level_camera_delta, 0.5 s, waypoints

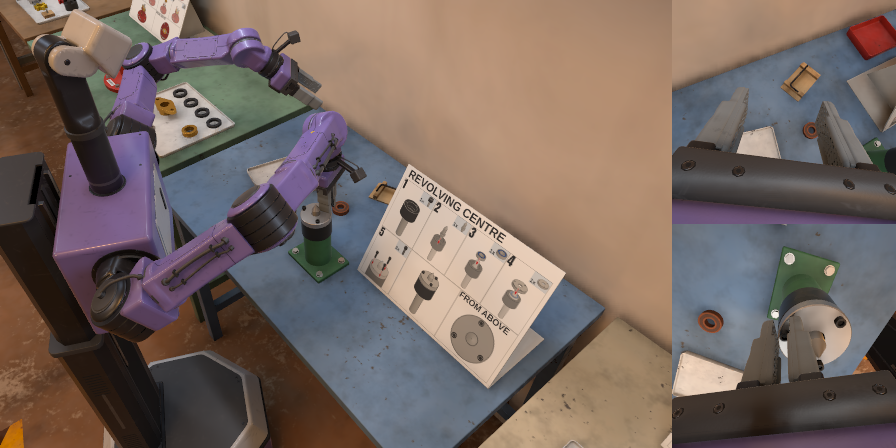R -31 905 964, 0 100 0, -43 0 -90, 13. L -61 782 1237, 76 65 4, 6 0 -100, 68. Base. Camera 1883, -1 71 70, 100 1 0

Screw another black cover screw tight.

R499500503500349500500 L500500500 B500500500
